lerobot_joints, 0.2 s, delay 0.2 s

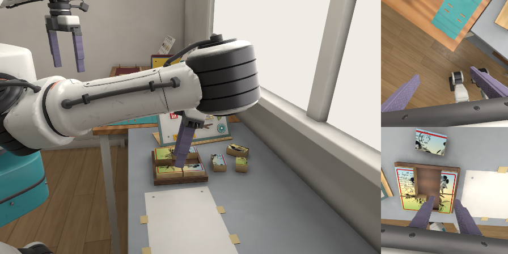R joints 123 62 -123 107 -64 84 -93, 393 -289 66, -15 17 -97, -75 -66 0, 51. L joints 131 44 -103 95 -59 103 -129, 427 227 244, 0 0 -100, 0 -100 0, 128. Torso joints 208. Base. Camera -113 -662 422, 77 51 -39, 57 -82 3
{"right_j1.pos": 122.8, "right_j2.pos": 62.4, "right_j3.pos": -122.6, "right_j4.pos": 106.9, "right_j5.pos": -63.5, "right_j6.pos": 83.6, "right_j7.pos": -93.1, "right_grip.pos": 40, "left_j1.pos": 131.1, "left_j2.pos": 43.8, "left_j3.pos": -103.5, "left_j4.pos": 94.9, "left_j5.pos": -59.5, "left_j6.pos": 103.0, "left_j7.pos": -128.9, "left_grip.pos": 100, "t1.pos": 208.3, "forward.pos": 0.0, "left.pos": 0.0, "turn_left.pos": 0.0}

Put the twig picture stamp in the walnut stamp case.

{"right_j1.pos": 119.8, "right_j2.pos": 57.3, "right_j3.pos": -123.0, "right_j4.pos": 89.6, "right_j5.pos": -68.0, "right_j6.pos": 83.8, "right_j7.pos": -95.8, "right_grip.pos": 52, "left_j1.pos": 131.1, "left_j2.pos": 43.9, "left_j3.pos": -103.5, "left_j4.pos": 94.8, "left_j5.pos": -59.5, "left_j6.pos": 103.0, "left_j7.pos": -129.0, "left_grip.pos": 100, "t1.pos": 208.1, "forward.pos": -0.1, "left.pos": 0.0, "turn_left.pos": 0.0}
